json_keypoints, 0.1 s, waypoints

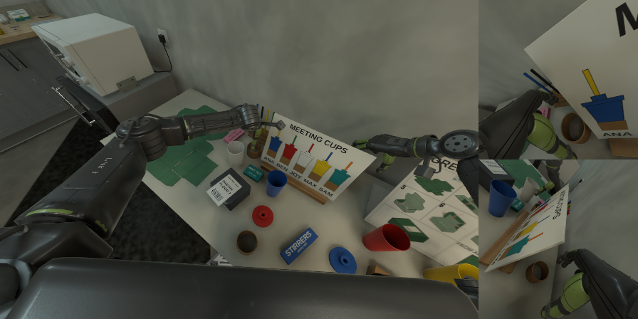R 452 -432 164, 13 -8 -99, 73 68 4, 86, tips 15 -4 125, 24 97 125, 6 97 125, -10 40 66, -21 39 59. L 593 -45 110, 0 -1 -100, -98 20 0, 96, tips 15 12 123, 23 -106 124, 6 -106 125, -10 -40 66, -21 -39 60. Base. Head 3 54. Camera 97 1 630, 59 3 -81, 5 -100 0
{"right": {"points": [436.8, -422.4, 282.6, 413.6, -468.7, 162.0, 491.3, -396.1, 166.2], "thumb": [15.1, -4.1, 124.5], "index": [24.1, 97.3, 125.3], "middle": [6.0, 97.3, 125.3], "ring": [-10.0, 39.8, 66.1], "little": [-20.9, 38.9, 59.3]}, "left": {"points": [593.0, -44.1, 230.3, 536.2, -33.9, 110.2, 650.0, -56.6, 110.5], "thumb": [15.1, 12.3, 123.0], "index": [23.2, -105.6, 124.3], "middle": [6.0, -106.2, 125.3], "ring": [-10.0, -39.9, 66.1], "little": [-21.5, -39.2, 59.6]}, "base": [0.0, 0.0, 0.000], "head": [0.051, 0.941]}

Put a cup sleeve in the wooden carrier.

{"right": {"points": [453.8, -400.4, 249.4, 440.6, -452.9, 130.1, 505.8, -370.4, 133.0], "thumb": [15.0, -3.6, 124.1], "index": [23.2, 97.5, 125.3], "middle": [6.0, 97.1, 125.3], "ring": [-10.6, 40.3, 66.7], "little": [-21.4, 38.8, 58.9]}, "left": {"points": [597.5, -45.1, 200.9, 541.8, -33.8, 80.4, 655.2, -58.4, 81.5], "thumb": [15.1, 12.0, 123.1], "index": [23.1, -105.7, 124.2], "ring": [-10.6, -40.4, 66.9], "little": [-20.9, -38.3, 60.0]}, "base": [0.4, -0.3, 0.000], "head": [0.041, 0.941]}
